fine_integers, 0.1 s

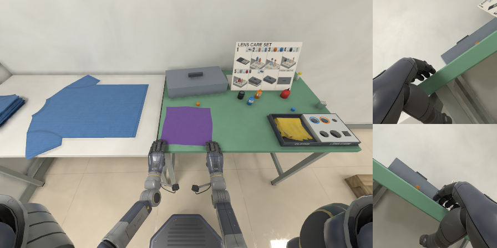R 466 -113 815, 82 4 -57, 57 3 82, 73, tips 15 3 124, 21 91 125, 4 91 125, -13 91 121, -27 92 108. L 471 122 808, 82 -4 -57, -57 3 -82, 90, tips 15 5 124, 21 -100 125, 4 -100 125, -13 -100 122, -28 -99 105. Base. Head 0 52. Camera 107 0 1498, 62 0 -78, 0 -100 0
46595,-11312,81462,15982,16920,8832,7304,1504,331,12442,2088,9125,12544,400,9144,12519,-1255,9091,12128,-2734,9212,10816,47127,12245,80809,-16041,16917,-8826,9023,1469,537,12423,2146,-9975,12518,353,-9996,12511,-1284,-9990,12187,-2787,-9935,10499,0,0,0,1,9003

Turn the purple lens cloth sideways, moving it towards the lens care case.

46469,-11389,81465,16012,16944,8806,6735,1498,603,12441,2087,8937,12552,401,8855,12525,-1256,8677,12128,-2734,8977,10889,46990,12273,80907,-16050,16926,-8820,8264,1462,86,12465,2098,-9603,12570,353,-9709,12515,-1286,-9645,12189,-2790,-9631,10652,-1,4,1,17,8982
